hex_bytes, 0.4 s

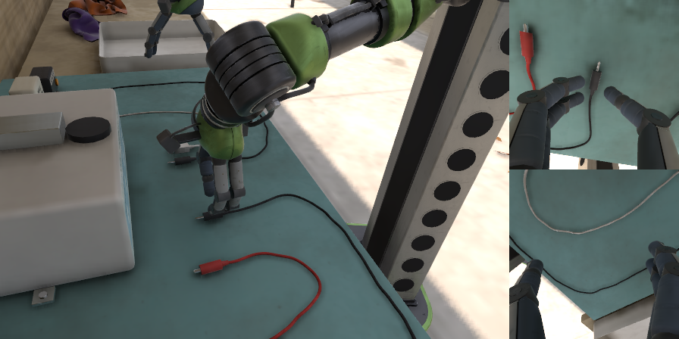R -141 276 805, -3 100 -2, -98 -2 19, 126, tips 0 -75 146, 12 74 147, -12 74 147. L -38 366 436, -5 100 -2, -47 0 88, 24, tips 0 21 146, 12 -20 147, -12 -20 147. Base. Camera 412, 3 58 81, 100 -6 0

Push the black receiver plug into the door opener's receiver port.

80080080080080080000080080080080080080080080080080480281780E7CA7DED08800800800800800800800800800800800800
